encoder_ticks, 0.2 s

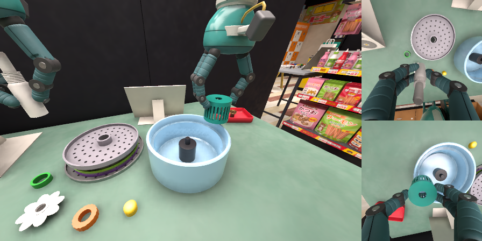R joints 82 57 -56 114 87 -98 -17, 427 -146 160, 0 1 -100, 0 100 1, 48, tips 0 -33 145, 12 33 147, -12 32 147. L joints 86 65 -57 118 -87 97 -18, 415 180 193, 1 0 -100, 1 -100 0, 11, tips 0 14 144, 12 -13 146, -12 -14 146. Torso joints 459. Base. Head -11 30. Camera 196 -17 250, 85 -16 -50, -19 -98 0
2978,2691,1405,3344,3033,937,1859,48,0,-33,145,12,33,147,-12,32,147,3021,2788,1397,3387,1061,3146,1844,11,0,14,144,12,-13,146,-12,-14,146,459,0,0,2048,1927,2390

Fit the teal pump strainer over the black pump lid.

3004,2612,1385,3329,3017,928,1916,33,0,-20,142,12,22,145,-12,21,145,3021,2788,1397,3387,1061,3146,1844,0,0,-9,132,12,5,138,-12,6,137,459,0,0,2048,1928,2389
